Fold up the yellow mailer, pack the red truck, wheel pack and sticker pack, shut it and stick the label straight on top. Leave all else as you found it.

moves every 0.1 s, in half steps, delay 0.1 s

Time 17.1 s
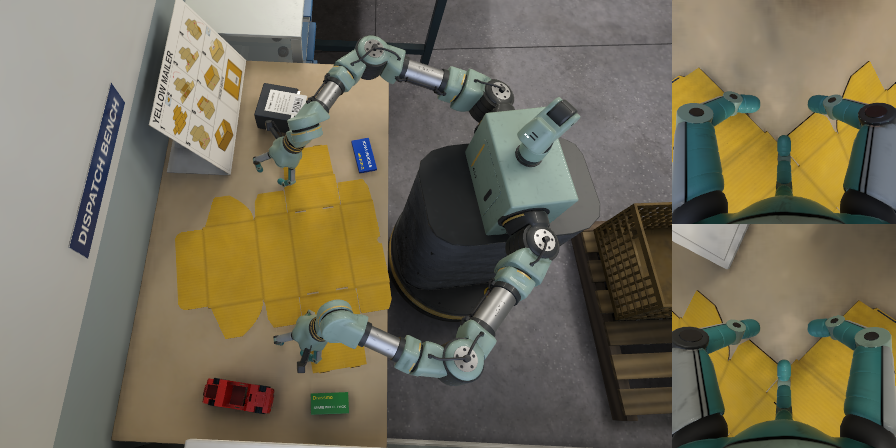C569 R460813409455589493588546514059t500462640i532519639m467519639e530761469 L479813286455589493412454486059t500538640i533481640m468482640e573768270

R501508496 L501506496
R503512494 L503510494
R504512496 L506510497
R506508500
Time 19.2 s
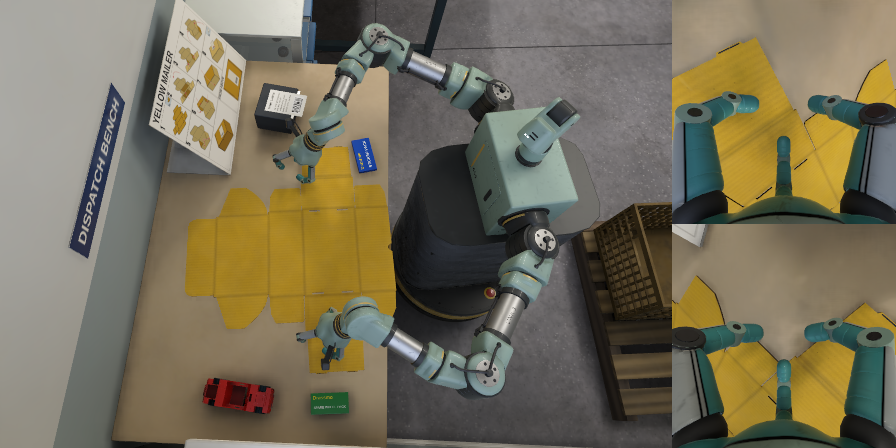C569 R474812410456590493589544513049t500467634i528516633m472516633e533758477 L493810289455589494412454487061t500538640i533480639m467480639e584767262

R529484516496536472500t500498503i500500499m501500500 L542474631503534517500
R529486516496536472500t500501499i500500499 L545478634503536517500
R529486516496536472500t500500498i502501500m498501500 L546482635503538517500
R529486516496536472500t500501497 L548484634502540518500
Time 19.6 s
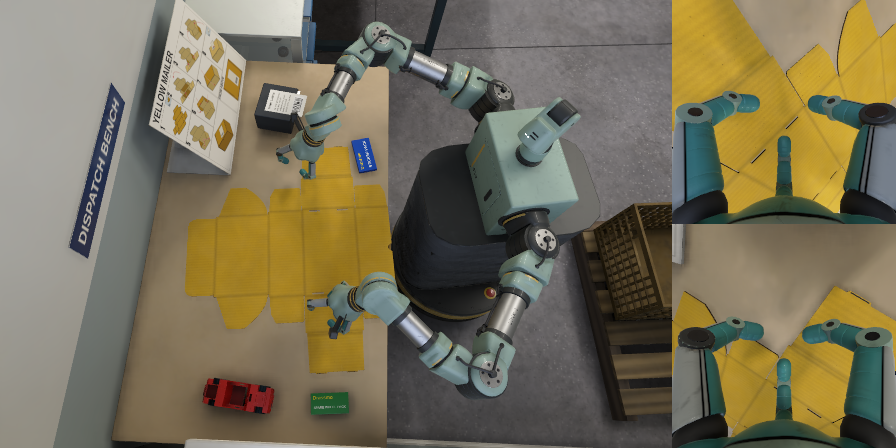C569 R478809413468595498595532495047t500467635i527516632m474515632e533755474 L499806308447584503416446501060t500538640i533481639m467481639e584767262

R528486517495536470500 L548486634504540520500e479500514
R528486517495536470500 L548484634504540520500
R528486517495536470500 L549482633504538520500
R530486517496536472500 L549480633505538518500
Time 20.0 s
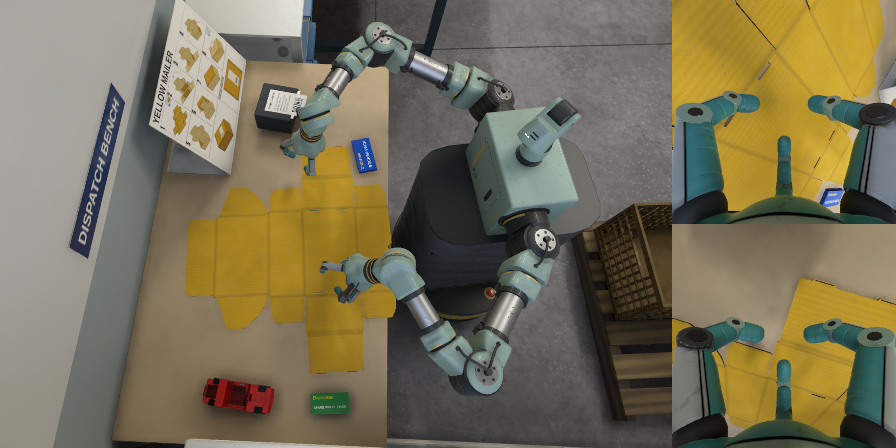C569 R483807415484599500596516475047t500468632i527516632m473516632e533753473 L506803330440578516424438518060t500538640i533481639m467481639e581767264

R529486516498536473500 L546480624503536517500
R522488512498526482500 L533486591503528511500
L520492552502516507500
R506496503498504496500
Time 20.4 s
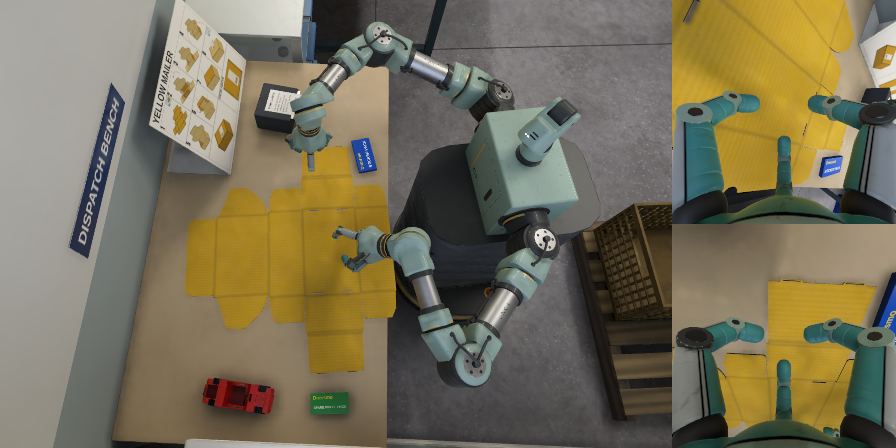C569 R487805418498600500590502457047t500468632i527516632m473516632e533752472 L512801351437572530435431531060t500538640i533481639m467481639e575766268

hold
hold
hold
B500499504
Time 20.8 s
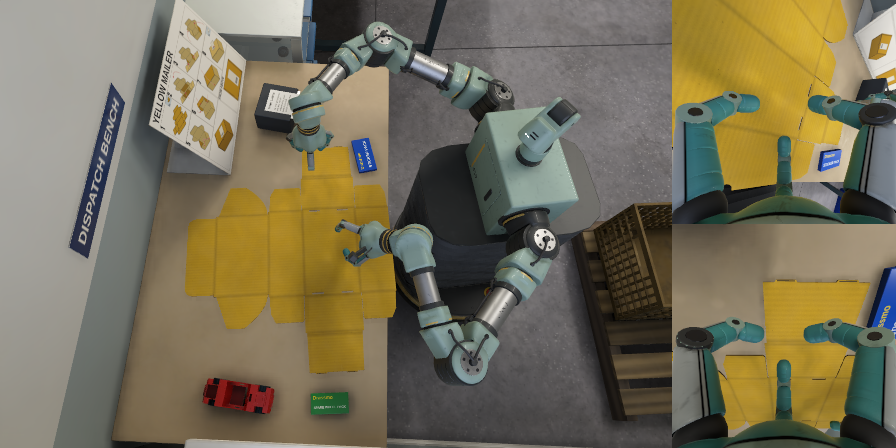C569 R488805418500600500589499455047t500468632i527516632m473516632e533752472 L513800353437571532437430532060t500538640i533481639m467481639e574767269

B499497514
B497494528
B496490544
B495487557
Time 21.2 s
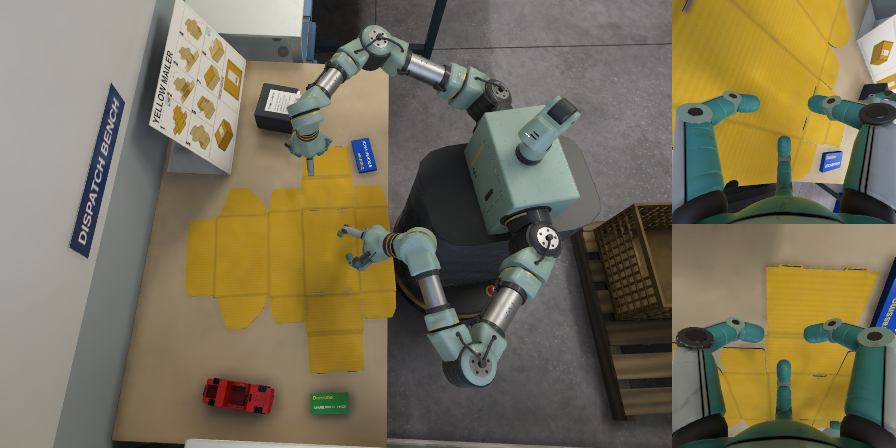C569 R487805412501600500591499460047t500468632i527516632m473516632e531752469 L516801348436571529435430529060t500538640i533481639m467481639e579767268

B494484568
B493483575
B493482579
B493482579
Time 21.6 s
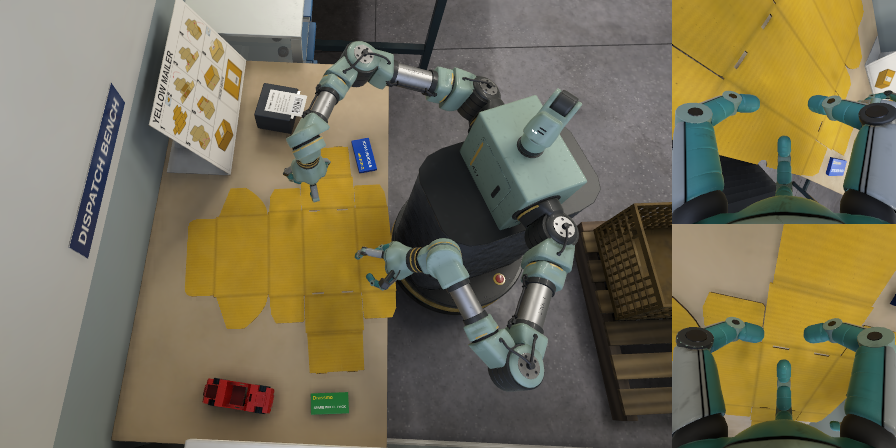C569 R488805390501600500598499478047t500468632i527516632m473516632e521752456 L529800334431571516431430516060t500538640i533481639m467481639e604767267

B494482575
B494484569
B495487559
B496490546
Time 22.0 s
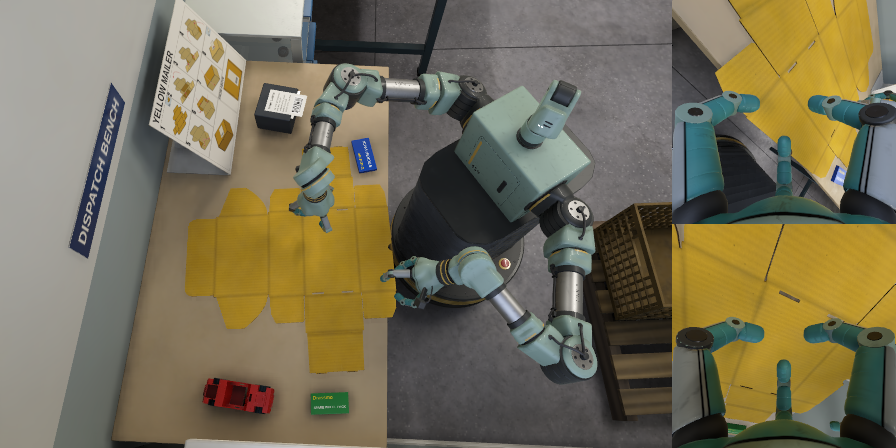C569 R494805368501600500600499498047t500468632i527516632m473516632e512752438 L544800321430571502429430502060t500538640i533481639m467481639e633767271

B497493531
B498496516
hold
hold
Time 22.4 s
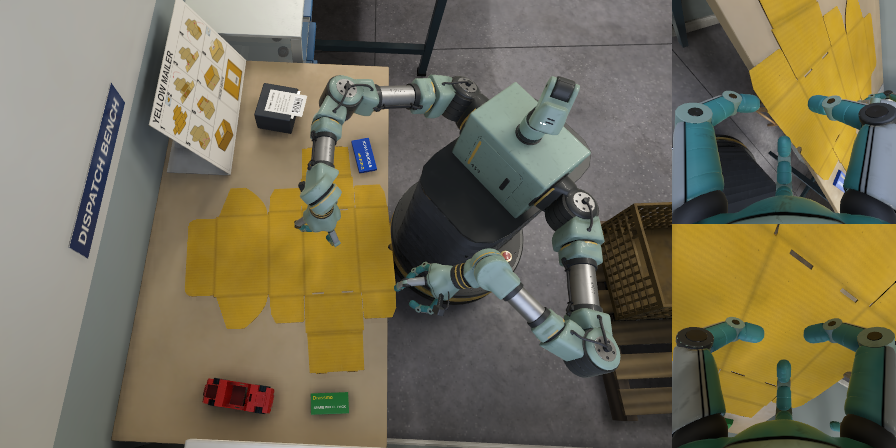C569 R497805360500600500600500506047t500468632i527516632m473516632e509752429 L551800317430571496429430496060t500538640i533481639m467481639e646767274

hold
hold
hold
R503524500 L496528534
R504548498 L488560566
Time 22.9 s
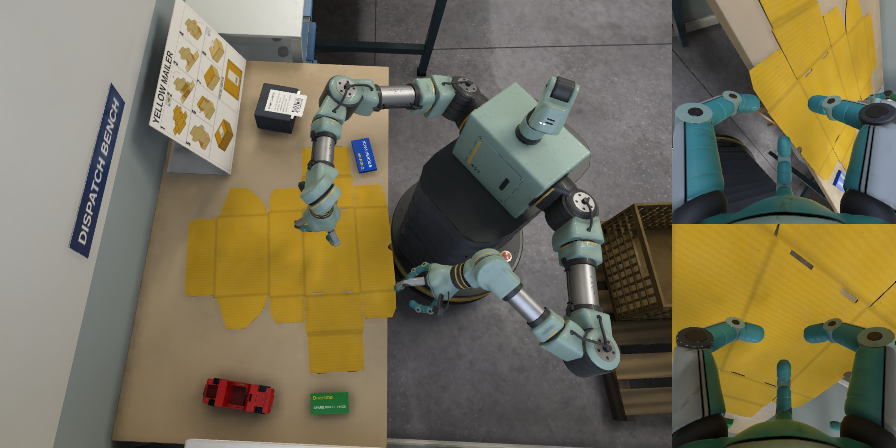C569 R497805360500600500600500506047t500468632i527516632m473516632e509752430 L551800317430571496429430496060t500538640i533481639m467481639e646767275

R504550498 L482588593
L481592597
R501508501 L489566571
L496534543500500503500
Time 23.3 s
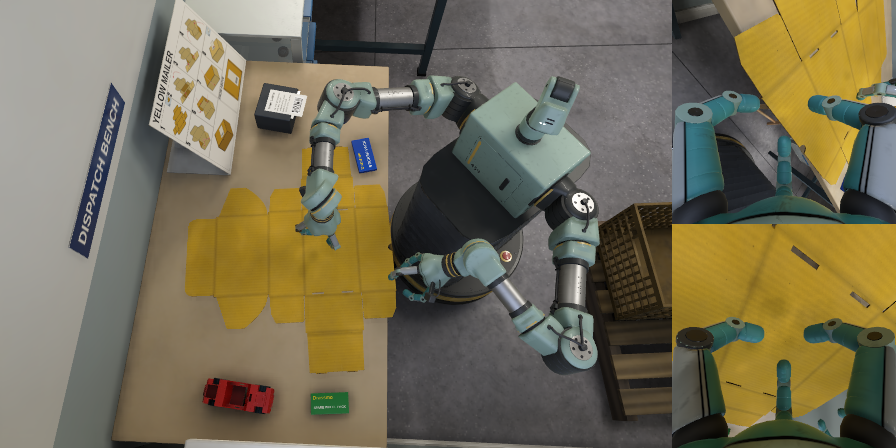C569 R497812360500600500600500506047t500468632i527516632m473516632e508756430 L549812328430571496429430497060t500538640i533481639m467481639e634771276

hold
hold
hold
hold
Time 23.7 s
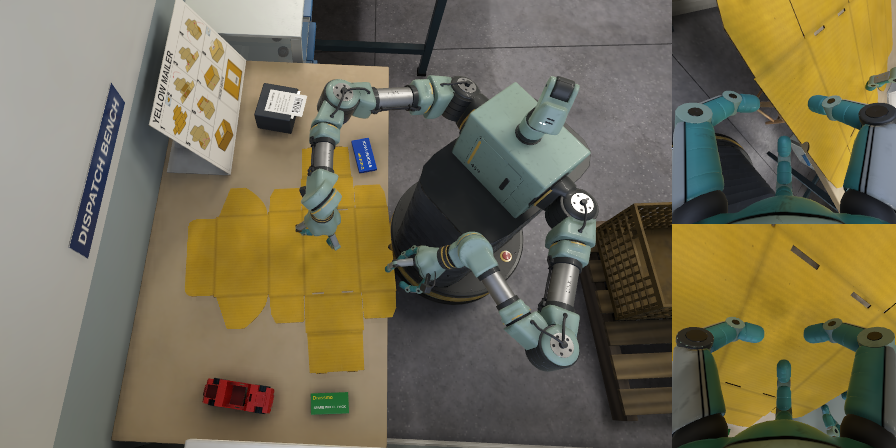C569 R497812360500600500600500506047t500468632i527516632m473516632e508756430 L548817333429570496430429496060t500538640i533481639m467481639e629774278

hold
hold
R503496500 L501500499
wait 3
R501498501
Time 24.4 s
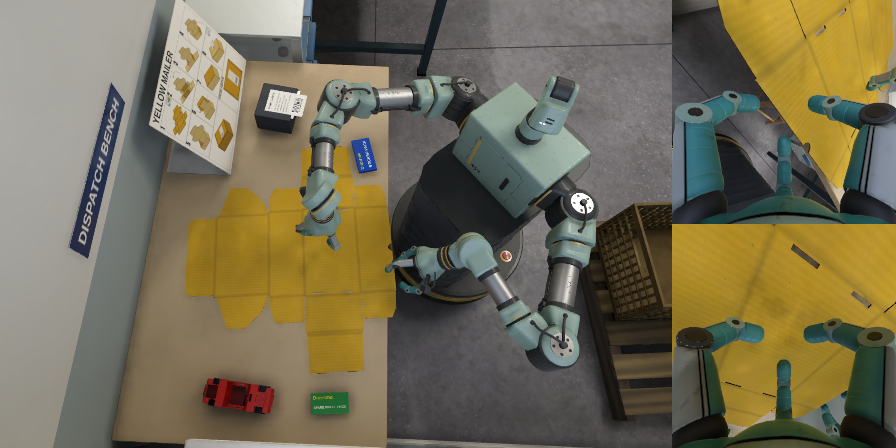C569 R497812360500600500600500506047t500468632i527516632m473516632e508756429 L548817333429570496430429496060t500538640i533481639m467481639e629775278

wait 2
R504522501 L490512499
R504546501501502501500 L476524500
R504562501 L459524497
R501558501 L450512501
R501538501499500501500 L462500500
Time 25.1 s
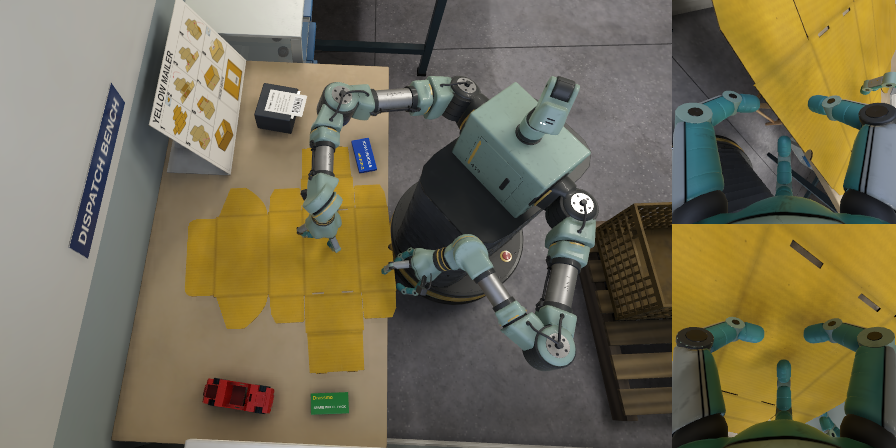C569 R498817360500600501600500505047t500468632i527516632m473516632e507759429 L545820332429571496430429496060t500538640i533481639m467481639e627777278

L479496502
Ri500500502m499501502 L487498499
Rt500500502 Lm499504501
Ri500501503m499502503
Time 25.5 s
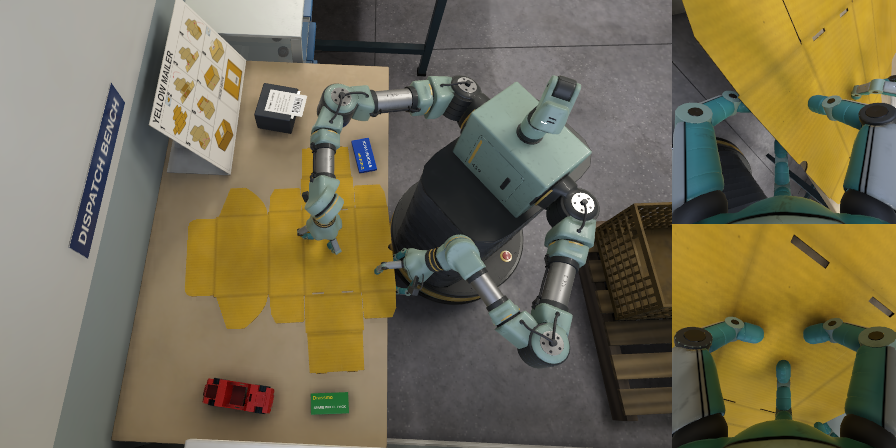C569 R498820359499600499600501505047t500468631i528515630m473515631e506761430 L541820333430571497429429497061t500538640i533481639m468477638e625778279

Lm499505502
Ri501501503m499502503 L492492500500498500500t500496496i495502494m504508494
Rt500500502i501501504m498502504 L490480499t500495494e493480505
L487466499500498497500i495502495m505508495
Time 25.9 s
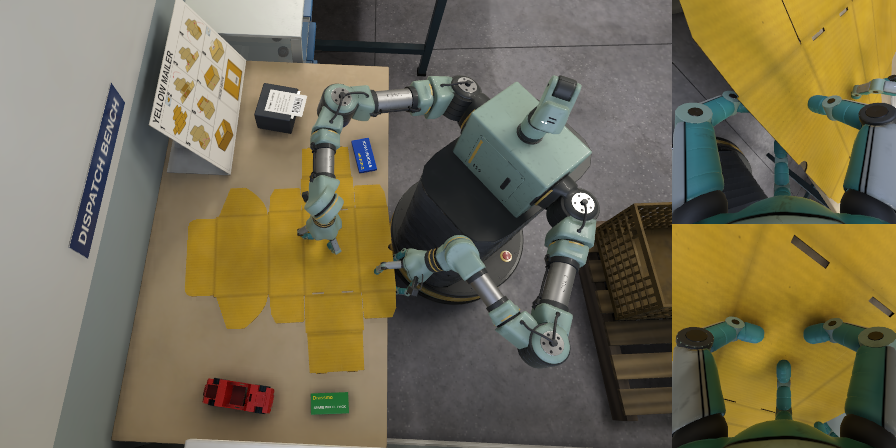C569 R498820359499600499600501505047t500468632i528516631m473515631e507761430 L541820333430571497429430497060t500537639i532482638m468477638e625778279

L484456499500498492500i496503498m505508498
Rt500500502i501501504 L482452499501498487500i496503499m504508500
L476450500499498483500t500499499
Rm497503504 L475454501499500477500t500498499i497503499m502504499
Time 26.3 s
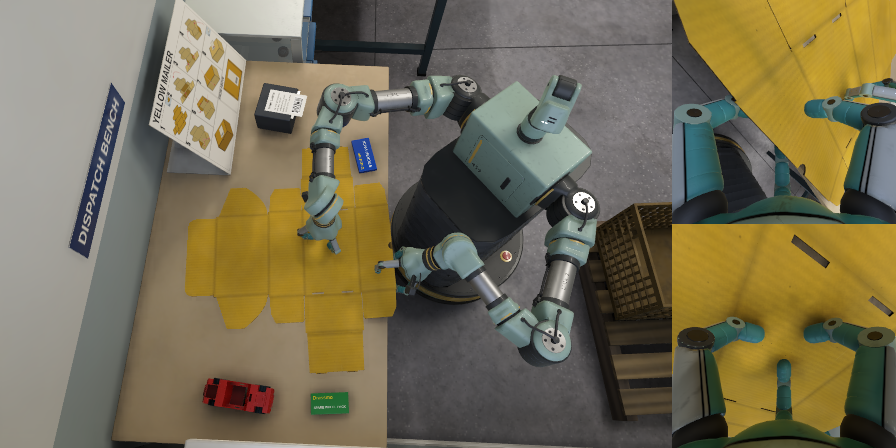C569 R498820359499600499600501505047t500468632i528516632m473515632e506761430 L539815332433574497426433496049t500533634i527483634m474482633e623772280

R502522504t500499502i501501504 L472456501500500473500t500497499
L469460501500500467500t500497500m503504499
Rm496503503 L466462501501500463500t500497500m504505499
L465466500501500460500i503500500
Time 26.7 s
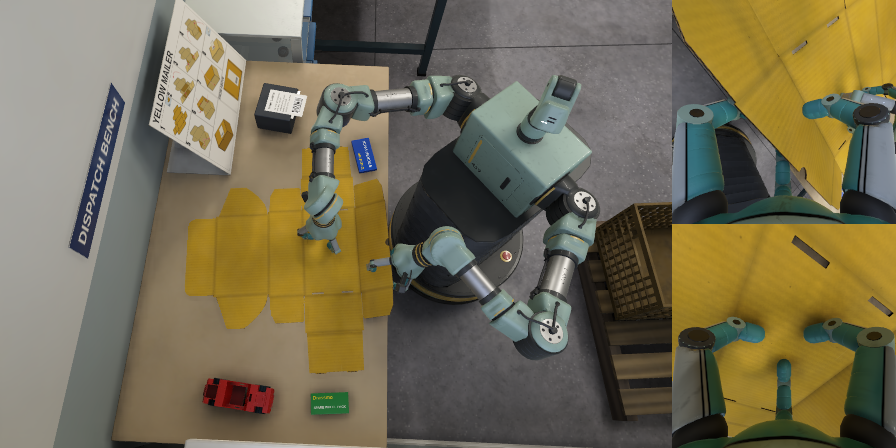C569 R497819359499600499600501505047t500469633i528516632m473515632e506761430 L535809332444583497417444496045t500530633i526483634m475483633e617764284

L462472500501500460500t500496499m504505499
R502524504501500499500 L462478500503500459500t500494499i503500500m504505499
Ri502502504 L462482500501500457500t500495500m504505499
Rt500498501m495504503 L465486500501500457500m504505499
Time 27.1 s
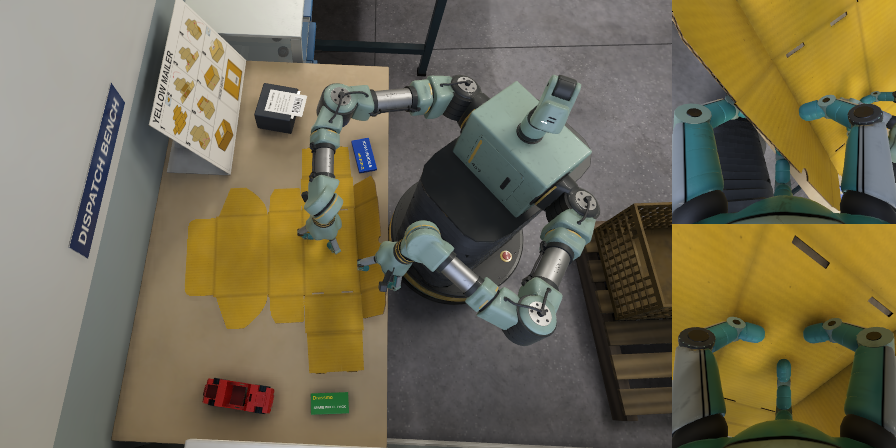C569 R497819359499600499600501505047t500469633i527516632m473515632e506761430 L531805332463593498407463496041t500526632i528483634m478484633e608756292

L469492498501500460500t500498500m504505499
L473496500501500463500t500498500m504505499
L477500498501500463500t500498500m504505499
Ri503502505 L480502498500500467500t500498500m504505499
